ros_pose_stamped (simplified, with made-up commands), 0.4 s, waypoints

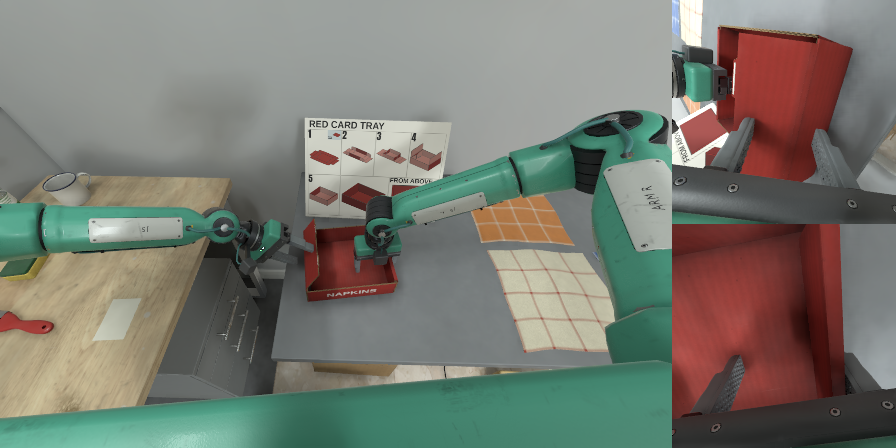R 504 -141 876, 0 -3 -100, 4 -100 3, 84. L 507 56 953, 3 -75 -66, -1 66 -75, 59. Base. Head -4 50. Camera 130 -5 1522, 64 -5 -77, -8 -100 0
right_pose: {position: {x: 0.5038, y: -0.1407, z: 0.8760}, orientation: {x: 1.000, y: 0.022, z: 0.000, w: 0.015}}
right_gripper: {position: 0.0838}
left_pose: {position: {x: 0.5069, y: 0.0560, z: 0.9531}, orientation: {x: -0.012, y: 0.912, z: -0.410, w: 0.009}}
left_gripper: {position: 0.0594}
base: {forward: 0.0000, left: 0.0000, turn_left: 0.000}
head: {pan: -0.076, tilt: 0.878}

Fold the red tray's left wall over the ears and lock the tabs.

right_pose: {position: {x: 0.5029, y: -0.1421, z: 0.8673}, orientation: {x: 0.999, y: 0.020, z: -0.003, w: 0.028}}
right_gripper: {position: 0.0849}
left_pose: {position: {x: 0.5073, y: 0.0428, z: 0.9417}, orientation: {x: -0.013, y: 0.921, z: -0.389, w: 0.007}}
left_gripper: {position: 0.0635}
base: {forward: 0.0000, left: -0.0001, turn_left: 0.000}
